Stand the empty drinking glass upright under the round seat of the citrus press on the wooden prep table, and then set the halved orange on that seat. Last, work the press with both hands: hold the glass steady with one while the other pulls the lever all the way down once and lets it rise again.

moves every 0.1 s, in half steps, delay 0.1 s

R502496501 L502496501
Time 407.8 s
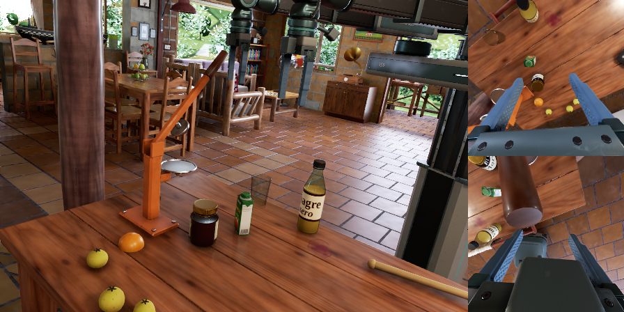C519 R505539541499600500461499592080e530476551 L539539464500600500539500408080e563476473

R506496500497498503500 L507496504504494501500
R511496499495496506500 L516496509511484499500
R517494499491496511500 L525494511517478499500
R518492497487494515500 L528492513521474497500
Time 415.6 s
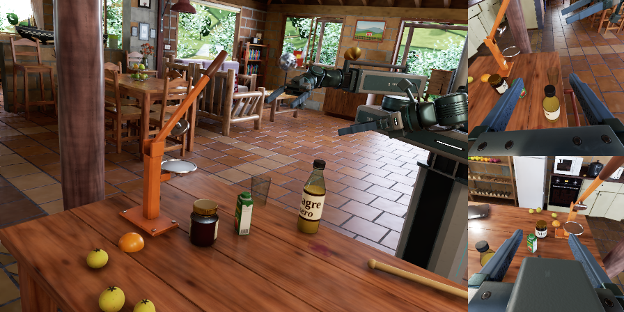C519 R541552534443532424420500560080e602531589 L582557483427540555560500580080e645531466

R502524501e500528500 L502524501e502528501
R502532501e500536500 L502532501e502536501
R502542501e498540499 L502542501e499540502
R502550501e498542499 L502550501e499542502
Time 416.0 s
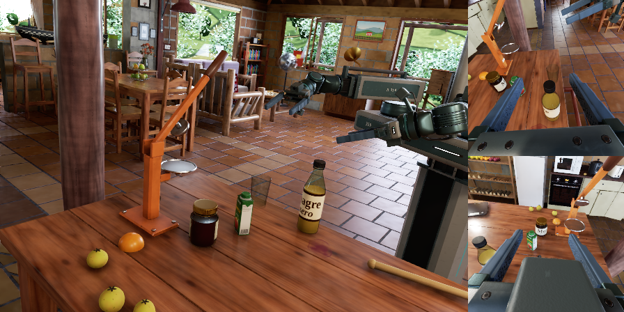C519 R541559534443532424420500560080e602539589 L582564483427540555560500580080e645539466

R502552501e498544499 L502552501e499544502
R502548501e498544499 L502548501e499544502
R502548501e498544499 L502548501e499544502
R502546501e500542500 L502546501e500542500
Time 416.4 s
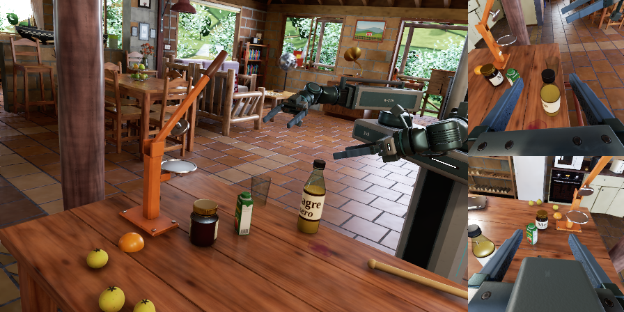C519 R541569534443534425420500560080e601546589 L582574483427541555560500580080e645546466

R502544501e500542500 L502544501e500542500
R502546501e500542500 L502546501e500542500
R502548501e500544500 L502548501e500544500
R502546501e500544500 L502546501e500544500
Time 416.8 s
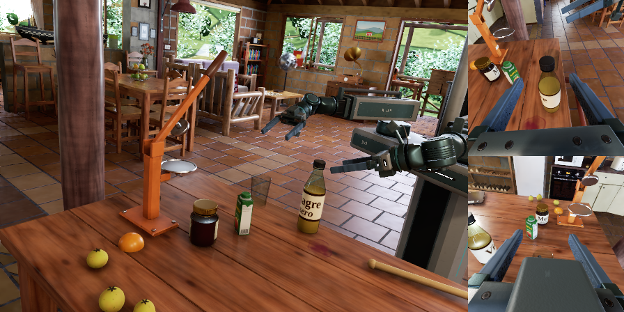C519 R541580534444534425420500560080e601559589 L582585483428542555560500580080e645559466

R502544501e500542500 L502544501e502542501
R502546501e500544500 L502546501e500544500
R502544501e500542500 L502544501e500542500
R502546501e500542500 L502546501e500542500
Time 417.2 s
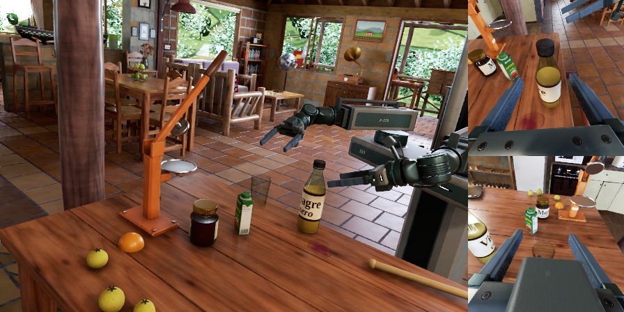C519 R541590534443534425420500560080e601569589 L582595483427541555560500580080e645569466

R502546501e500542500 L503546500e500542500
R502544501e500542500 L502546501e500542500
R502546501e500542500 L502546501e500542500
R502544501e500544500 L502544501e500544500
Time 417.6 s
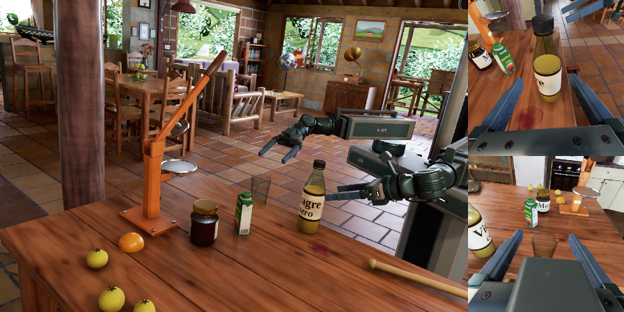C519 R541599534443533425420500560080e601576589 L582604483427542555560500580080e645576466

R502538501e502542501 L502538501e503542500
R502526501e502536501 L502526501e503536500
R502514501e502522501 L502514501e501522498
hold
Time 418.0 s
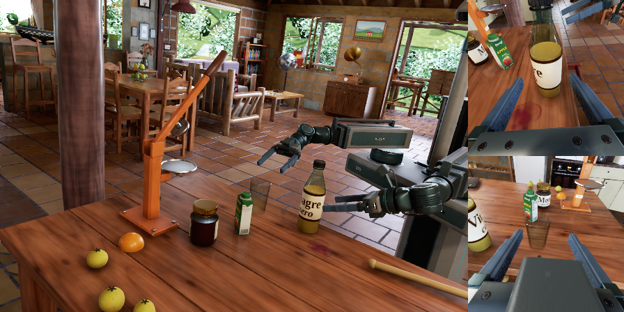C519 R541607534443532424420500560080e602586589 L582612483427540555560500580080e645586466

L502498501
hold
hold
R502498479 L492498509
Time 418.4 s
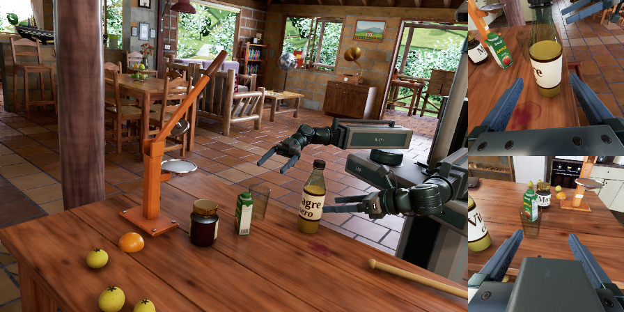C519 R541607534443532424420500560080e602586589 L582612483427540555560500580080e645586466

R502498454 L483498517
R502500433 L475500521
R498504422501500498500 L471500525
R485520422508500494500 L470498527
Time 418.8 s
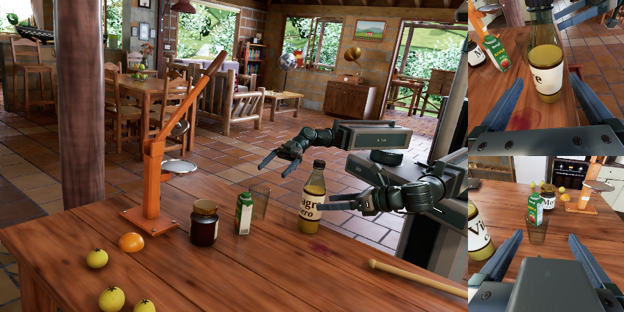C519 R541607520443533425420500560080e600586578 L577612487427541555560500580080e640586469

R474536426515500489500 L471498525
R468540436516500487500 L473498522
R467536449515500489500 L479498519
R473528461512500492500 L483498514
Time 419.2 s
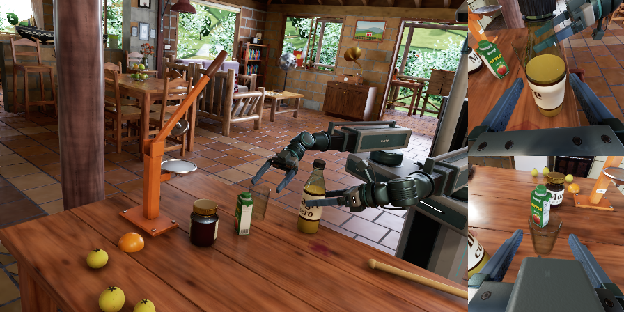C519 R534616505446546429420500560080e590587563 L570612492427540555560500580080e635587473

R479518469510498495500 L487496512500500500500
R484510479507500495500 L488496511
R489506485504500495500 L492496509
hold
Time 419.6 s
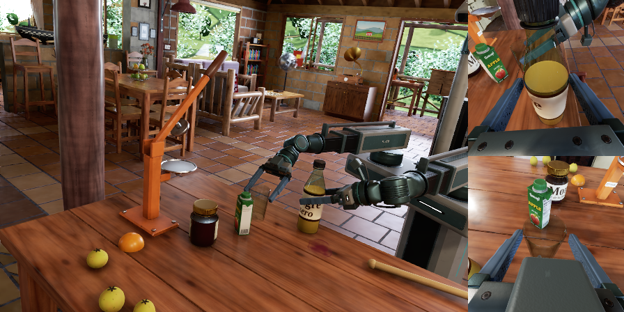C519 R530619500449551431420500560080e584587556 L568612494427540555560500580080e633587474

L500496503
R502496501502500501460 L502496501500500500460
R502496501502500501460 L502496501500500500460
R502496501500500500460 L502496501500500500460
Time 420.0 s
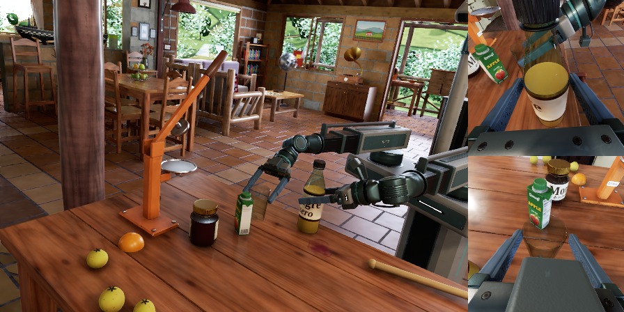C519 R530619500449552432420500560075e584587556 L567612494427540555560499580080e633587474

R502496501500500500460
R502496501500500500460 L502498501498500499460
R502496501500500500490 L502498501498500499490
R502496501500500500490 L502496501500500500490
R502486501496500502490 L502494501499500502490
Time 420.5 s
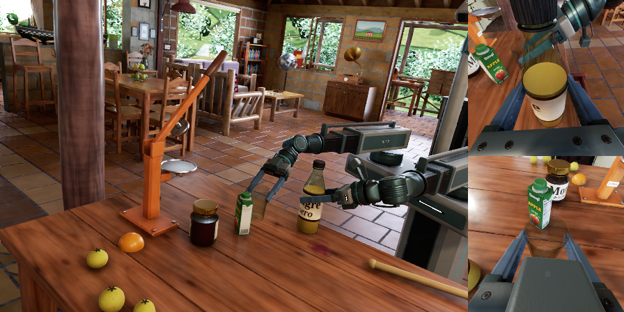C519 R530619500449552431420500560061e584587556 L567612494427540555560499580063e633587474

R502476501492500506500 L502488501502500504500
R502472501491500508500 L502484501503500505500
R502474501491500508500 L503484503503500505500
R502482501493500505500
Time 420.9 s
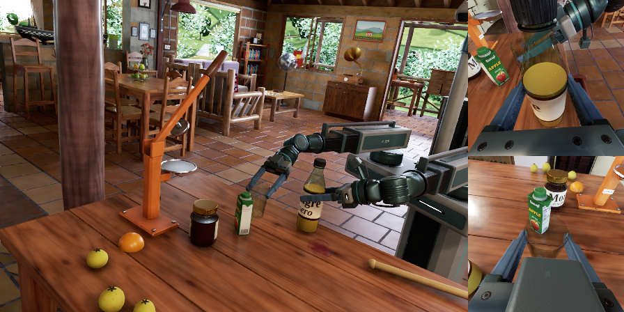C519 R530615499446545429420500560061e585586558 L567610494426537556560500580063e633586474

R502490501 L503490500
L503492500502500501500
hold
hold
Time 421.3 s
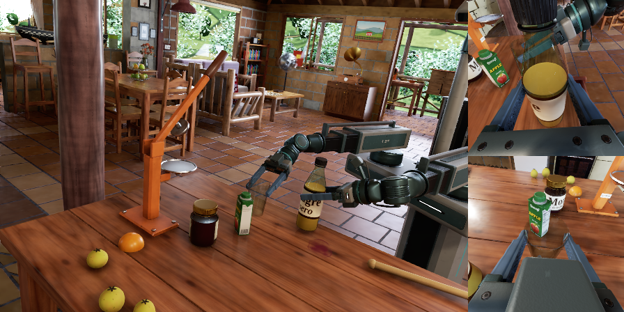C519 R530614499446544428420500560061e586586558 L567610494426536556560500580063e634586474

hold
R486496501 L498494506
R469498503 L492494512
R455498504500500500500 L487496515
R446498504500500500500 L486498517
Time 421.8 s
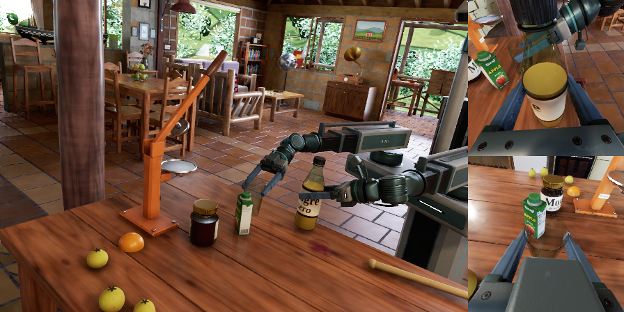C519 R523615500446544428420500560061e580586557 L565610496426536556560500580063e632586476

R438500505501500498500 L490502515497500497500
R432500506 L494506510497500497500
R430500506 L496506507497500497500
R430500506503500500500 L499508504497500495517
